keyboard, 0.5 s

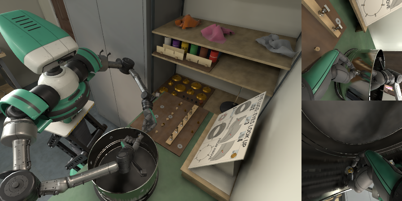R -57 718 505, 46 1 89, -49 84 24, 11, tips 18 28 106, 18 64 108, 7 44 65, -10 42 57, -22 41 52. L -32 718 540, -47 -1 -88, -67 -65 36, 0, tips 14 -39 124, 17 -53 125, 7 -45 62, -10 -43 56, -22 -42 51. Base. Camera 833, 0 68 73, 100 0 0

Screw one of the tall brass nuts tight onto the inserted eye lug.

R> d2 f2 k15 l28 x1 thumb 0 1 0 middle 0 -1 6 ring 0 -3 6 little 0 -2 5 L> f1 w1 i25 j47 thumb 1 0 0
